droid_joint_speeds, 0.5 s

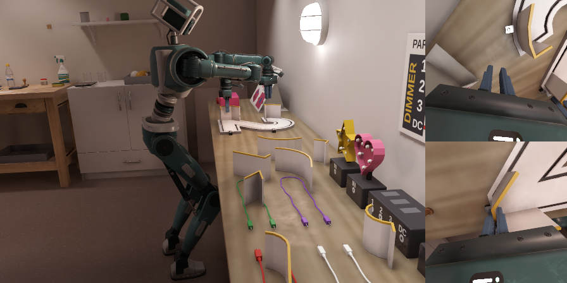R joints 81 -2 -95 97 -100 87 115, 327 97 74, 0 0 -100, -26 -96 0, 5. L joints 89 16 -92 58 90 -87 -26, 590 110 124, 0 0 -100, -93 -38 0, 16. Torso joints 360. Base. Camera -342 -1827 494, 27 92 -28, 95 -30 -5

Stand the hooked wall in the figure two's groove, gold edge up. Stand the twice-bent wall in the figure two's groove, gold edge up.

[-0.01, 0.00, -0.01, 0.00, -0.02, -0.01, 0.00, 0.86, 0.00, 0.00, 0.00, 0.00, 0.00, 0.00, 0.00, 0.86, 0.000, 0.000, 0.000, 0.000]
